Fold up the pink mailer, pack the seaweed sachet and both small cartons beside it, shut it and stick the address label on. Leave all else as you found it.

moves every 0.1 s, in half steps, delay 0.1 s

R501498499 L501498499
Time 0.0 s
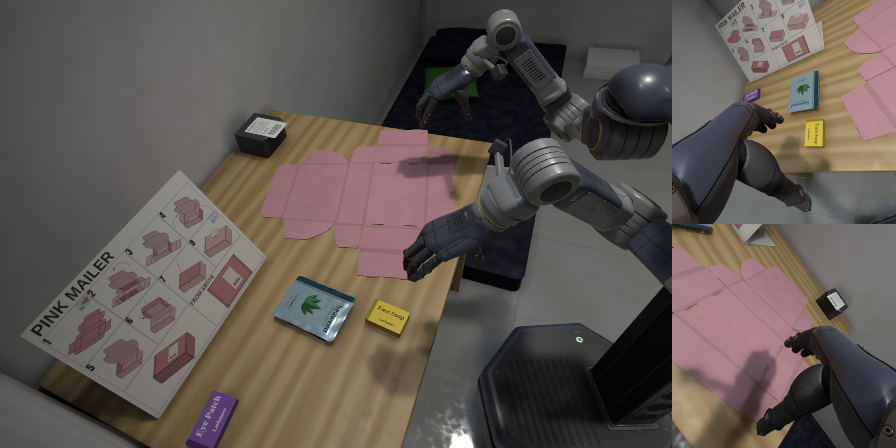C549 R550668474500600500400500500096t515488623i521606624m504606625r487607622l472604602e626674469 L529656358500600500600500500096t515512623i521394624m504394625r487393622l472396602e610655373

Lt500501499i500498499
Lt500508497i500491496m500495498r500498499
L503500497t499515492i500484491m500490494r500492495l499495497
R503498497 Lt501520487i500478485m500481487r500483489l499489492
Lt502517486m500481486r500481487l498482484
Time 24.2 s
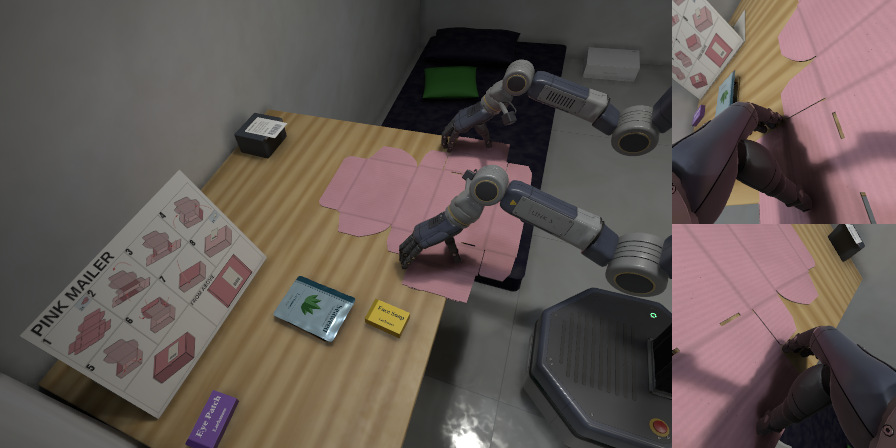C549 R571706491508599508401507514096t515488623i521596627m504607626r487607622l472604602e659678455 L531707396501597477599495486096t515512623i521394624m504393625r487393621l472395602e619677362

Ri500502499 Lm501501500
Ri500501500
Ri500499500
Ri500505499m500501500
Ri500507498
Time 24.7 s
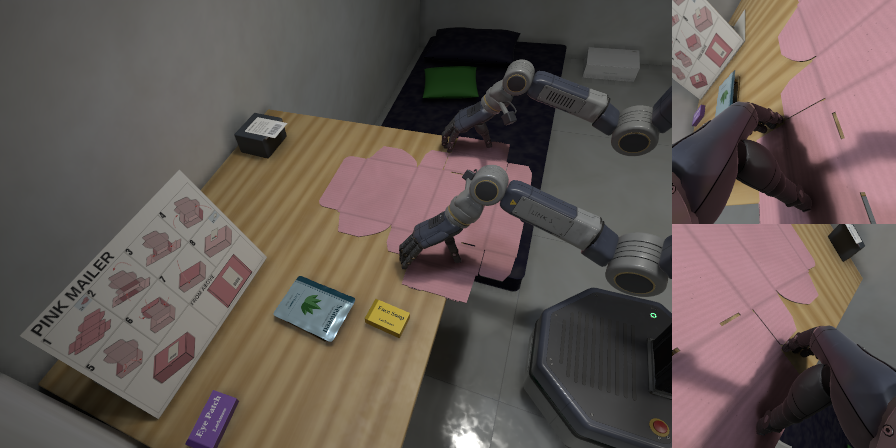C549 R571706491508599508401507514096t515488623i521597626m504606625r487607622l472604602e659678455 L531707396501597477599495486096t515512623i521394624m504394625r487393621l472395602e619677362

Ri500508498 Lm500501500
Ri500505499 Li500501500
Ri500503499
hold
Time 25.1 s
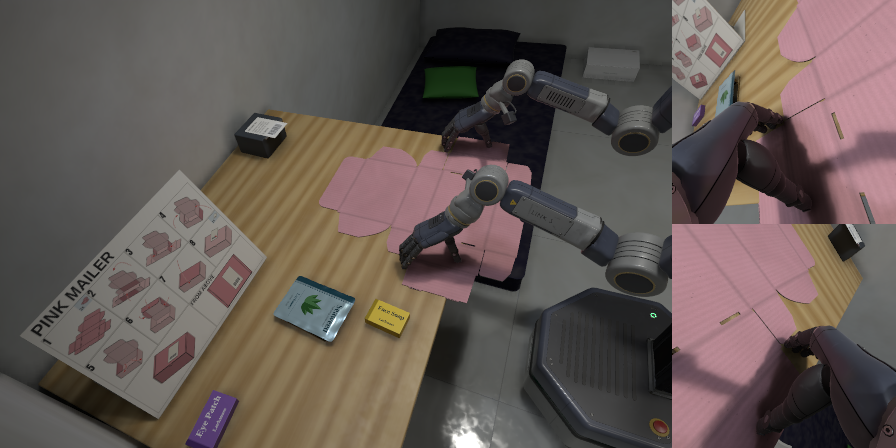C549 R571706491508599508401507514096t515488623i521605624m504607625r487607622l472604602e659678455 L531707396501597477599495486096t515512623i521395624m504394625r487393621l472395602e619677362

R501500497t500512502i500496502m500493500r500493500l500497502 L504500498t500506497i501489495m500493497r500494497l500496497
R507500495t500517502i500491502m500488500r500488500l500493504 L511502495t500512494i501482489m500487493r500489493l501492494
R511502495500502500500i500491501m500488500r500488500l500493504 L518506492t499512493i501481487m500487493r500489493
R513502495t499511500i500488500m500488500r500488500l500492504 L518504492t497508495i500489489r500492495l500492493
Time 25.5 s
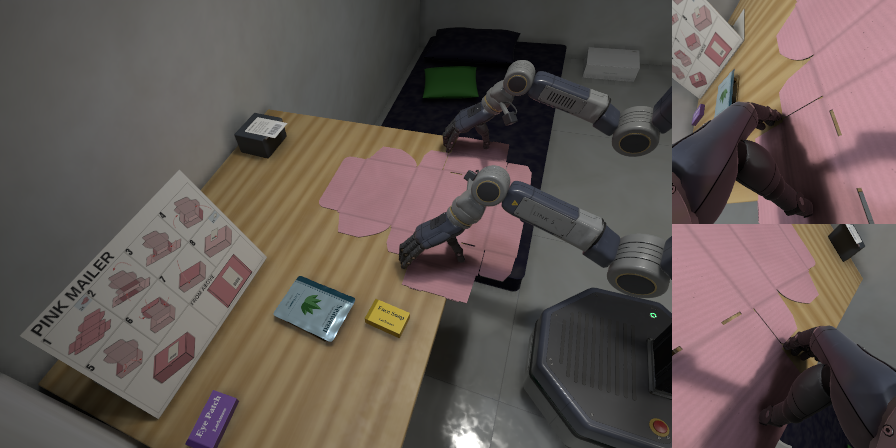C549 R571706490508599508401507514083t516501625i521600626m504598625r487598622l472600605e659678455 L532707395502597477599495486096t515520619i521385619m504386621r487386617l472390598e620677362

R504488500499502498500t499509499i500489500m500488500r500488500l500490504 L519504494i500497498l499495496
R485454515t500510499i501500500m500488500r500488500l500489503 L519504494t501501499i500502503
R483434516499494507500t500505500i500505500m500488500r500488500l500489502 L510496494500502500500i500503504
R523452488494482522500t500504500i500506500m500495500r500495500l500490500 L490468491m500501500
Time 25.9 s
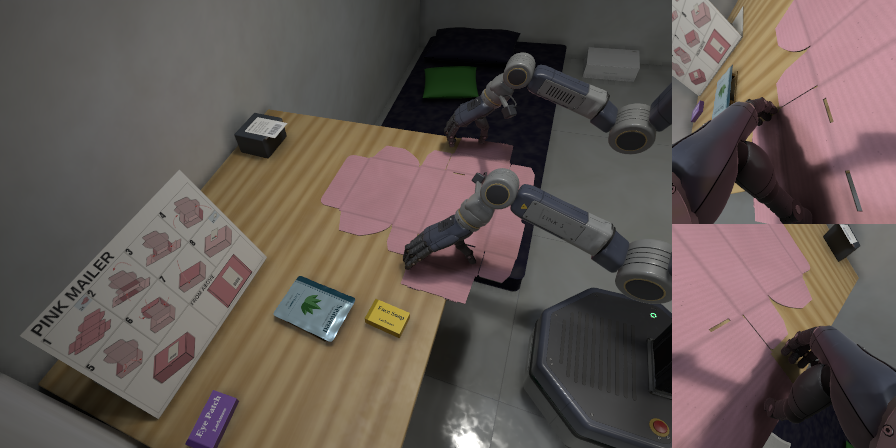C549 R570700492508599507401507514060t515512624i521593625m504584625r488583622l472587609e657677456 L536708394501597477599495486096t514525616i521379615m504380617r487380614l472384593e623679360

R561472464492474534500t500503500m500495500r500496500l500496500 L486454497502506499500i500502501
R574480454492472538500m500497500l500497500 L508468518506524498500
R576484453492470538500t500499500i500499500m500499500r500504500l500504500 L527490534507540495500
R575492456491468536500t501512499i500492501m500497499r500503500l500503500 L533498538507544495500
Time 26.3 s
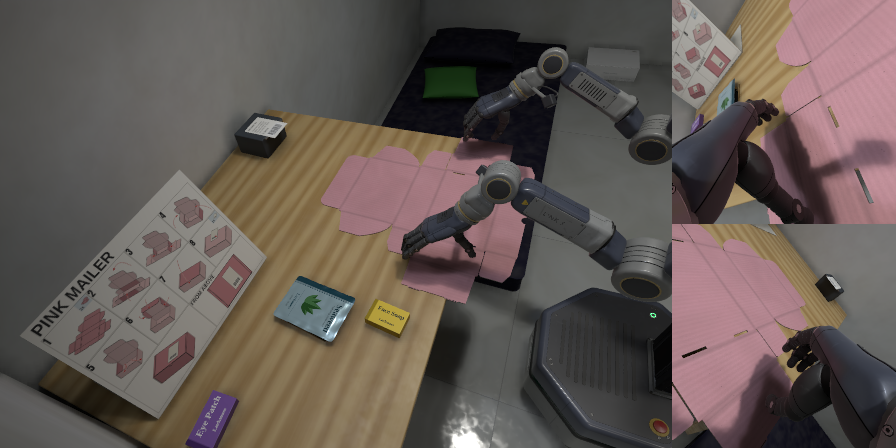C549 R581694484482598501402482495056t515516624i521596625m504577625r488578622l472580610e670682450 L536702397500598480596494473096t515525616i521381616m504381617r487380614l471384593e622678360

R575502460489468535500t500502500i500495500m500499500r500499500l500498500 L531500539508544494500
R575514462488468533500i500489500r500496500 L532500541508544494500
R574524465488466533500i500491499 L534500540507544495500
R574526465488464533500i500490500 L533500538507544495500
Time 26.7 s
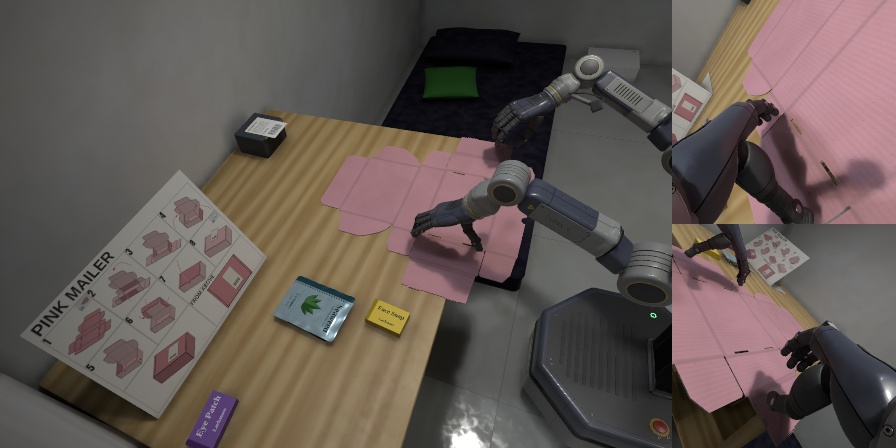C549 R597695475458590486414456475047t515519624i521587626m504576625r488578622l472579610e685685438 L543702406498599485581493441096t515525616i521381616m504381617r487380614l471384593e623679358

R564522471491470530500t500503500i500499500m500499500 L533500538508544494500
R534512484t501518497i500494500m500495499 L533500538508544494500
R510504494497496503500t500499500m500501500 L531500539508544494500
Rm500502500 L531500539508544494500
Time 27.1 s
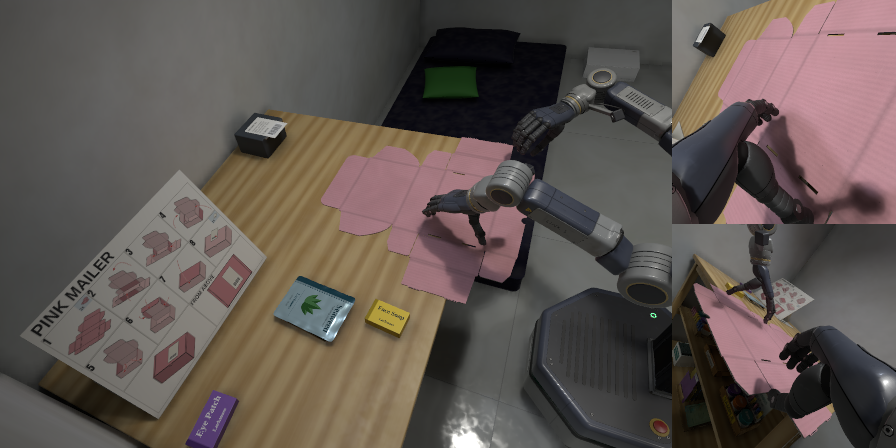C549 R607698470447581474428441464034t515527623i521579626m504573625r488577622l472579610e689684432 L550702415498600491555494417096t515525616i521381616m504381617r487380614l471384593e623679358

L533500538508544494500
Rm500501500 L533498538508542494500
L526506532507536495500
L515526515504520498500
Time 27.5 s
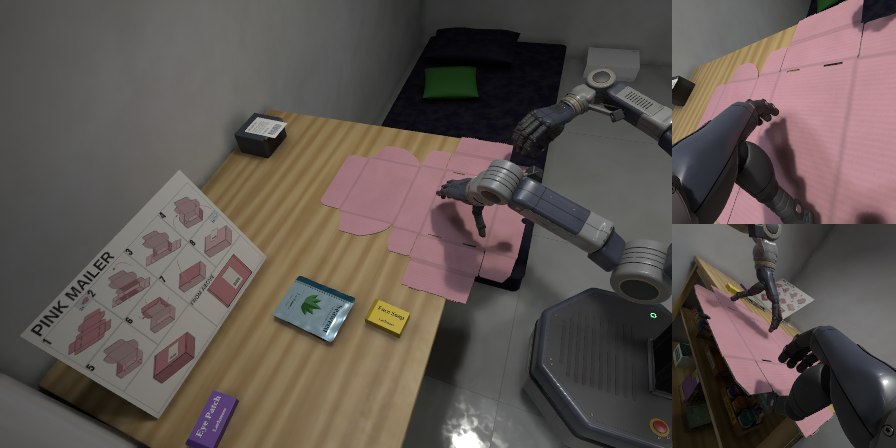C549 R607698470447581473428441464044t515518624i521576625m504576625r488577622l472579610e689684432 L557702424500600497525498403096t515525616i521381616m504381617r487380614l471384593e620678359

L505538502
L501534497
L501526497
L501528497
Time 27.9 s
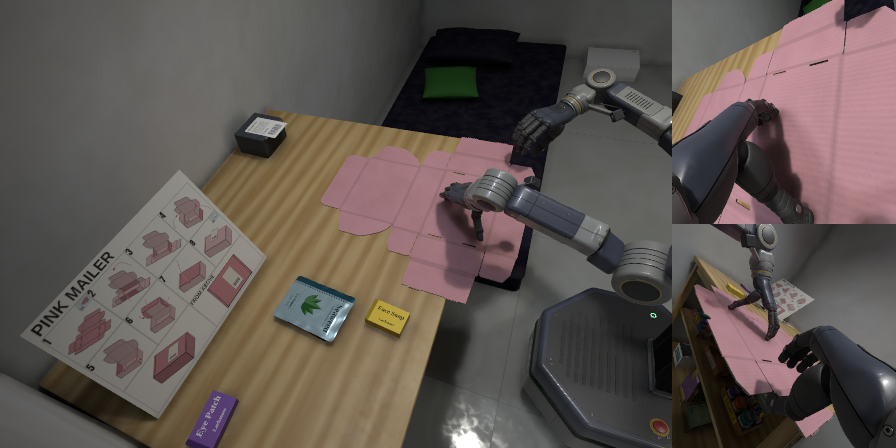C549 R607698470447581473428441464044t515517624i521576625m504576625r488577622l472579610e689684432 L558709426500600500520500402096t515525616i521381616m505381617r487380614l471384593e621678359

L503532497m499500501
L503530497
Lm498499502
hold
Lm497499503
